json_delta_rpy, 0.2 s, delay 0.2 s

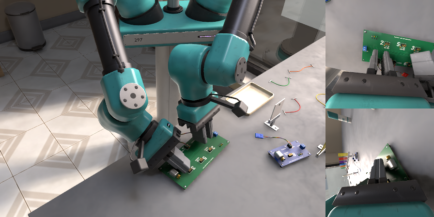R 804 -85 23, 40 72 -56, 18 -67 -72, 0. L 726 -26 30, 18 17 -97, 67 -74 -1, 13. Camera 1187 -171 545, -74 8 -67, 10 99 0

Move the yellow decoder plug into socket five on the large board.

{"left": {"grip": 0.00}}
